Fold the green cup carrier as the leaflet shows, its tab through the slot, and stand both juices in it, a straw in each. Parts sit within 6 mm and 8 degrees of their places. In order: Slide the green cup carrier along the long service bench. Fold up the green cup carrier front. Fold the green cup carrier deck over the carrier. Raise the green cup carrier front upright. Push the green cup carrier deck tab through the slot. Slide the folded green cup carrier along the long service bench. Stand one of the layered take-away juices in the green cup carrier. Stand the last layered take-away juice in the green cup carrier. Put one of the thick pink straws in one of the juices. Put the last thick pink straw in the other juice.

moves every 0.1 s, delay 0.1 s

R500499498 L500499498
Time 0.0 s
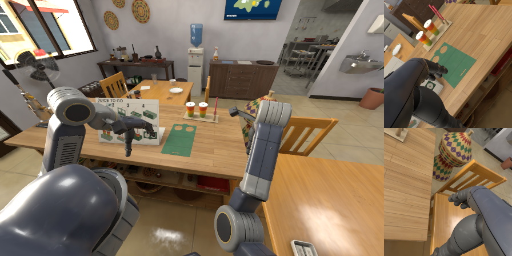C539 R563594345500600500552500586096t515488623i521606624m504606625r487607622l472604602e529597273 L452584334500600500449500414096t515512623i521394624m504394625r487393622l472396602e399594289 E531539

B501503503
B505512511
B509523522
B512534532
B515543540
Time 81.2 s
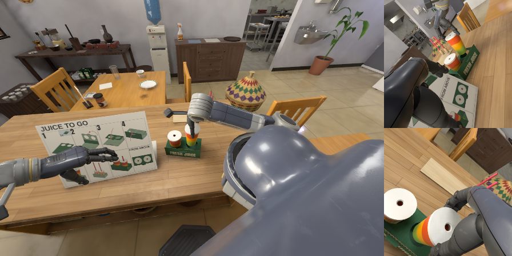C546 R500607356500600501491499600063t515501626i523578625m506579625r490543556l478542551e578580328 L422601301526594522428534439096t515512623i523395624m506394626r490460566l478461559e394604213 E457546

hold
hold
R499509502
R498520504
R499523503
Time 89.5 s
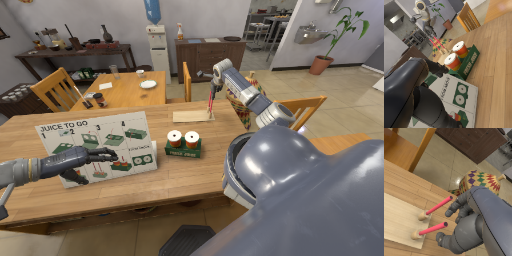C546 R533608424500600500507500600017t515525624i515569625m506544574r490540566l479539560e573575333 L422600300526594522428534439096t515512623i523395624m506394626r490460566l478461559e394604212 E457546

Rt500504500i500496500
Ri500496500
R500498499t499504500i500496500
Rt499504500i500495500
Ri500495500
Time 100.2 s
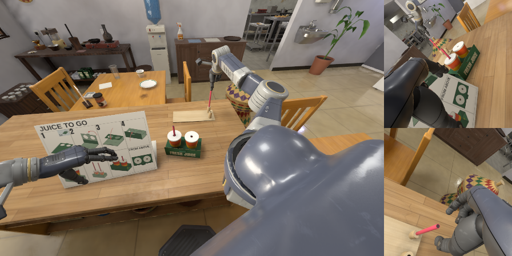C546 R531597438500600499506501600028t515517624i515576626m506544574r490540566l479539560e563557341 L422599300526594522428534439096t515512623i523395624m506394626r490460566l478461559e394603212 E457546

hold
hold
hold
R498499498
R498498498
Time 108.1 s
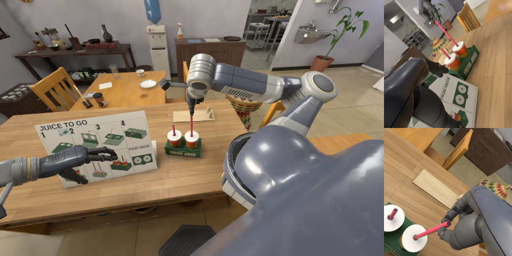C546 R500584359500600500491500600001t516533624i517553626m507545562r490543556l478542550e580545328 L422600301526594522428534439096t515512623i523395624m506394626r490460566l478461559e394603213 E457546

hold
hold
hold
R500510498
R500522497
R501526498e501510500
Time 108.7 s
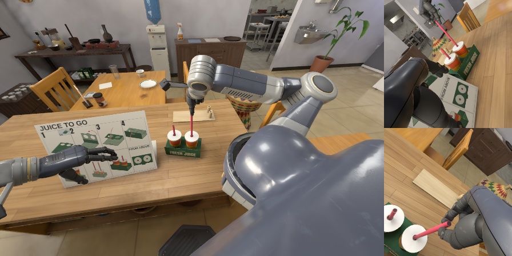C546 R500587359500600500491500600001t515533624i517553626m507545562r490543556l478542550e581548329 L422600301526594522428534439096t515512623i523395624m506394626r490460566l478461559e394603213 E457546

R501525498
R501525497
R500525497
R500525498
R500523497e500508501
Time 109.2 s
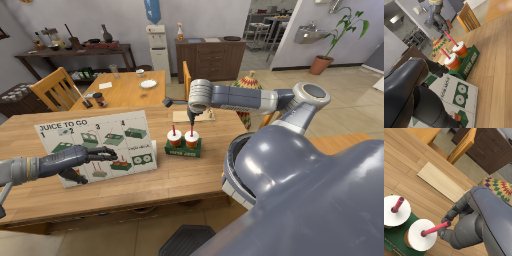C546 R500602358500600500491500600001t515533624i517553626m507545562r490543556l478542550e582555329 L422599301526594522428534439096t515512623i523395624m506394626r490460566l478461559e394603213 E457546

R500517498e499505501
R501511498
R500505498
hold
hold
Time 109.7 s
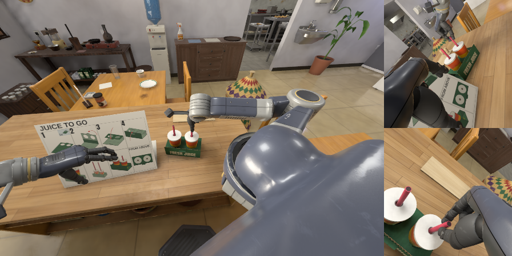C546 R500609358500600500491500600001t515533624i517553626m507545562r490543556l478542550e582557329 L422600301526594522428534439096t515512623i523395624m506394626r490460566l478461559e394603213 E457546

hold
Rt501506498i501494498
Rt500499500i500499500
Rt500498500i500501500
Rt500497500i500502500
Rt500497500i499504500
Rt500493500i498514500m500500502r500499502l500499501
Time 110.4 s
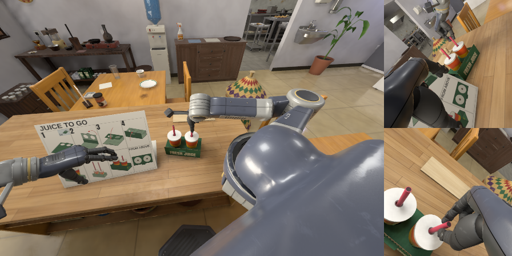C546 R500609358500600500491500600005t515530624i516555626m507545562r490543556l478542550e582557329 L422600301526594522428534439096t515512623i523395624m506394626r490460566l478461559e394603213 E457546

Rt500486500i499518500m500499507r500497503l501498505
Rt500483500i499520499m500499505r500499505l500498504
Rt500490500i500513499m500498505r500499503l501499505
Rt500497500m500500506r500500502l501499504
Rr500500502l501499504
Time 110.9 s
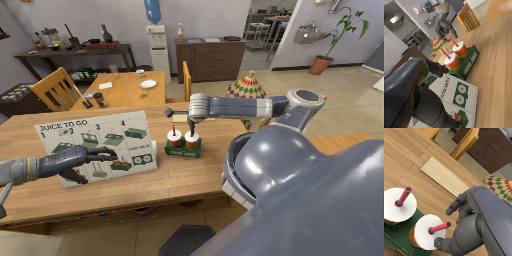C546 R500609358500600500491500600032t515513625i515578625m507543569r490541561l478540556e582557329 L422600301526594522428534439096t515512623i523395624m506394626r490460566l478461559e394603213 E457546

Rr500500502l500500502
Rr500500502l500500502
Rr500500502
R501493499r500500502
R501481499r500500502
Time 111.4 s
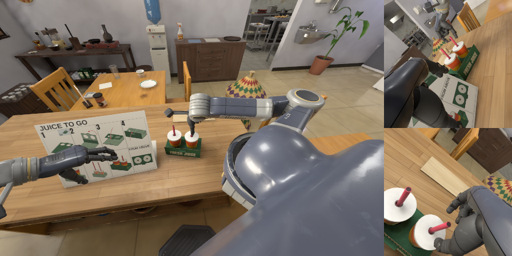C546 R500609358500600500491500600032t515514625i515579625m507544574r490541564l478539560e582557329 L422600301526594522428534439096t515512623i523395624m506394626r490460566l478461559e394603213 E457546

R502472499
R504470499
R513473498e511487488
R527479497
R537484496
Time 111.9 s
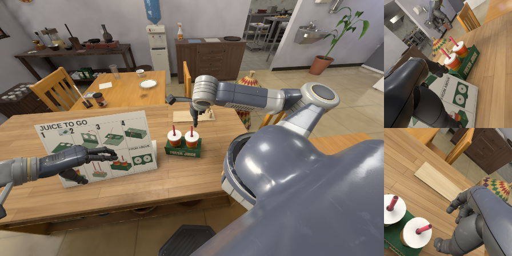C546 R507594358500600500491500600032t515514625i515579625m507544574r490541565l479539560e588551322 L422600301527594522428535439096t515512623i523395624m506394626r490460566l478461559e394603213 E457546

R541486497
R541487497e525516461
R541488497e518535467
R541488497e505555480
R541488498e493566492
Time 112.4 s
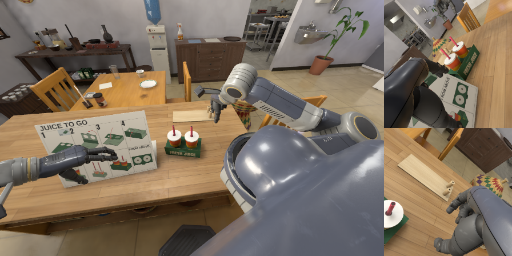C546 R529587357500600500491500600032t515514625i515579625m507544574r490541565l479539560e599567303 L422600301526594522428534439096t515512623i523395624m506394626r490460566l478461559e394603213 E457546

R532491498e490549498
R515497498e493520501
hold
R499499498
hold
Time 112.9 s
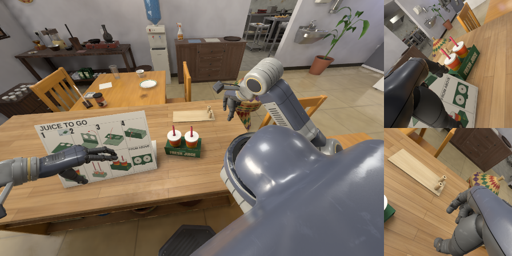C546 R538585356500600500491500600032t515514625i515579625m507544574r490541565l479539560e596581302 L422600301526594522428534439096t515512623i523395624m506394626r490460566l478461559e394603213 E457546

hold
hold
hold
hold
hold
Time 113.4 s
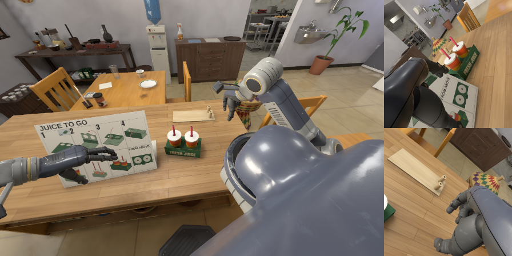C546 R537585356500600500491500600032t515514625i515579625m507544574r490541565l479539560e596580302 L422600301526594522428534439096t515512623i523395624m506394626r490460566l478461559e394603213 E457546

hold
hold
hold
hold
hold
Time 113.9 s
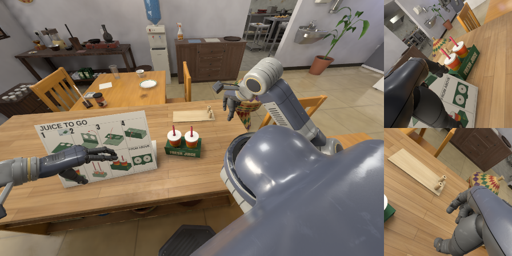C546 R537585356500600500491500600032t515514625i515579625m507544574r490541565l479539560e596580302 L422600301526594522428534439096t515512623i523395624m506394626r490460566l478461559e394603213 E457546

done
